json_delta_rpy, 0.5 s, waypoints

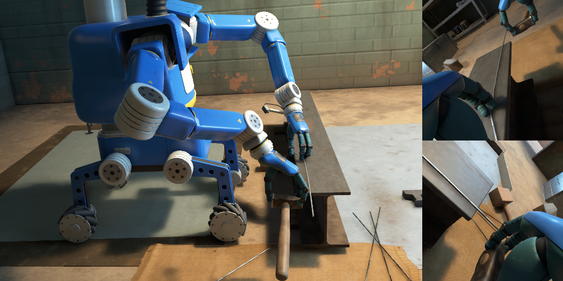R 417 -343 211, -6 -10 -99, 99 -13 -5, 58, tips 15 11 125, 25 79 125, 0 89 126. L 478 -17 208, -6 -19 -98, -45 88 -14, 58, tips 15 -10 125, 21 -84 126, 5 -81 122. Base. Camera 379 -1467 784, -12 94 -33, 99 10 -8

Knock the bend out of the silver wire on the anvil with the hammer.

{"right": {"position": {"x": 0.4, "y": -0.1, "z": 0.6}, "rotation": {"roll": -0.4, "pitch": 0.2, "yaw": 0.0}, "grip": 0.45, "thumb": {"thumb_x": 2.9, "thumb_y": 33.5, "thumb_z": -7.0}, "index": {"index_x": -4.0, "index_y": -17.3, "index_z": -2.7}, "middle": {"middle_x": 4.5, "middle_y": -14.7, "middle_z": -2.5}}, "left": {"position": {"x": -3.3, "y": 4.0, "z": -23.9}, "rotation": {"roll": 1.6, "pitch": 1.6, "yaw": 0.5}, "grip": 0.64, "thumb": {"thumb_x": 0.5, "thumb_y": 0.7, "thumb_z": 0.4}, "index": {"index_x": -0.4, "index_y": 0.2, "index_z": -0.9}, "middle": {"middle_x": -1.8, "middle_y": -8.2, "middle_z": 5.9}}, "base": {"forward": 0.1, "left": -0.1, "turn_left": 0.0}}
